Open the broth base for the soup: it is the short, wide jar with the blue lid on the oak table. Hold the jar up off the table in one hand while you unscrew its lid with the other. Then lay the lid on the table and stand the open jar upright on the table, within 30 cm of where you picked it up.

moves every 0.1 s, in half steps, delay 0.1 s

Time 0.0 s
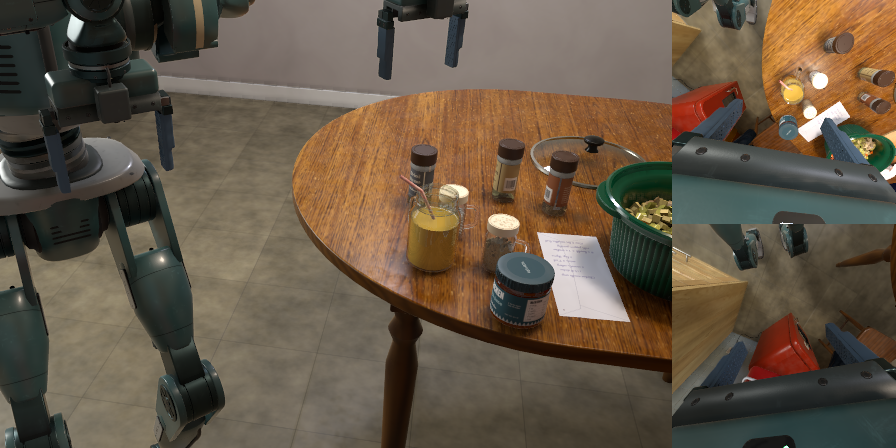C532 R436596430500600500586499552110e371548392 L530585495500600500586500551110e503548563

hold
R500504500 L500504500
R500516500e500516500 L500516500e500516500
R500530500e500532500 L500530500e500532500
R500542500e500542500 L500542500e500542500
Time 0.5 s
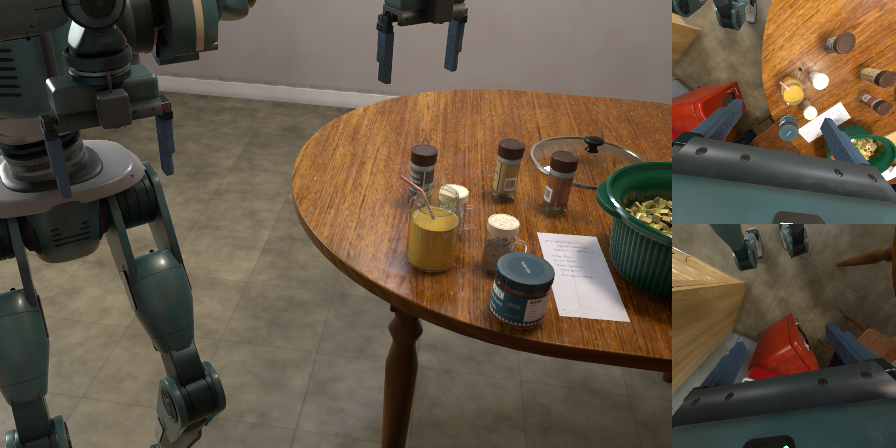C532 R436598430501600500586499551110e371550392 L530587495500600500586500551110e503549563

R500550500e500546500 L500550500e501546502
R500550500e500546500 L500550500e501546502
R500546500e500544500 L500546500e500542500
R500544500e500542500 L500544500e500542500
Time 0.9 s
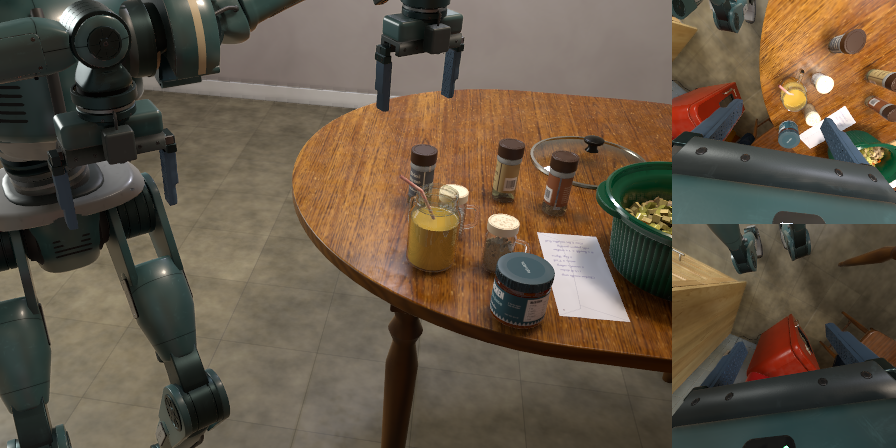C532 R436610430501600500586499551110e371559392 L530599495500600500586500551110e503559563

R500540500e500540500 L500540500e500540500
R500538500e500540500 L500538500e500540500
R500538500e500540500 L500538500e500540500
R500538500e500540500 L500538500e500540500
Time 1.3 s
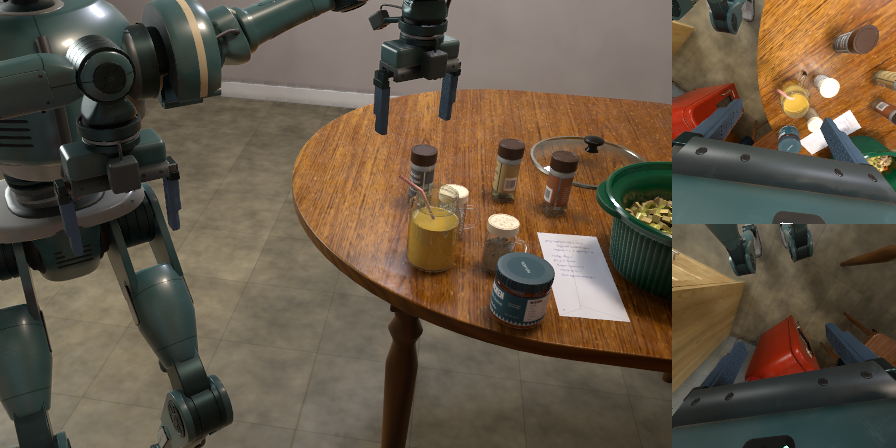C532 R436619430501600500586499551110e371569392 L530608495500600500586500551110e503568563

R500534500e500536500 L500534500e500538500
R500524500e499530503 L500522500e499530498
L500508500
hold
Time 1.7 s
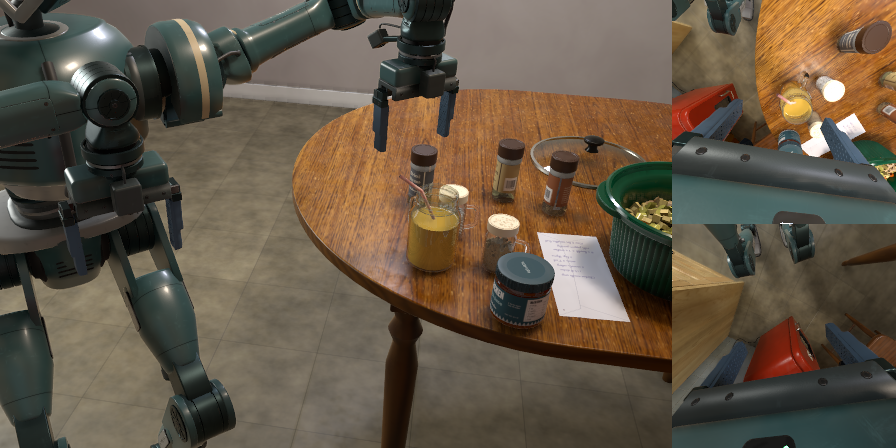C532 R436625430500600500586499551110e371577392 L530614495500600500586500551110e503576563

hold
hold
hold
R503502501503502501500 L506504494500512500500e500490496
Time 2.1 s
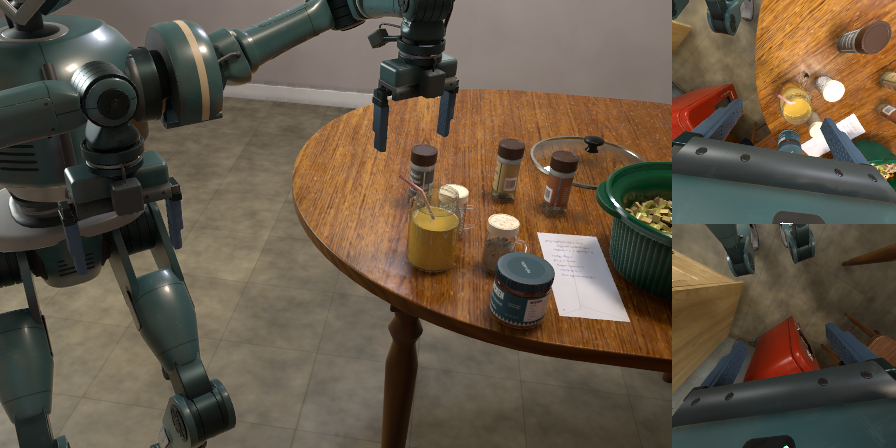C532 R436625430500600500586499551110e371577392 L530614495500600500586500551110e503577563

R508502502506504499500 L516506487500526500500e502482487
R514502501511506499500 L528510476500548500500e512488475
R517504502513508500500 L537512467500570500500e515484465
R522506504518512499500 L549518455500580500500e511460449
